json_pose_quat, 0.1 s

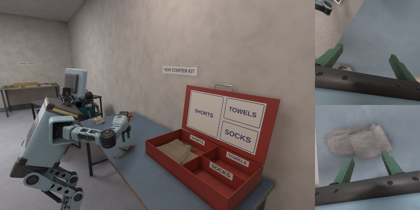R 502 -304 928, 2 -4 -100, 84 54 0, 66. L 383 184 1032, 15 -28 -95, 88 47 0, 110. Base. Camera -19 -1451 1561, 58 78 -26, 80 -59 1
{"right": {"position": [0.502, -0.304, 0.928], "rotation": [0.021, 0.480, 0.877, -0.013], "gripper": 0.066}, "left": {"position": [0.383, 0.184, 1.032], "rotation": [0.140, 0.508, 0.846, -0.081], "gripper": 0.110}, "base": [0.000, 0.000, 0.000]}

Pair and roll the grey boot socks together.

{"right": {"position": [0.502, -0.305, 0.927], "rotation": [0.020, 0.480, 0.877, -0.012]}, "left": {"position": [0.383, 0.183, 1.032], "rotation": [0.139, 0.508, 0.846, -0.081]}, "base": [0.000, -0.023, -0.002]}
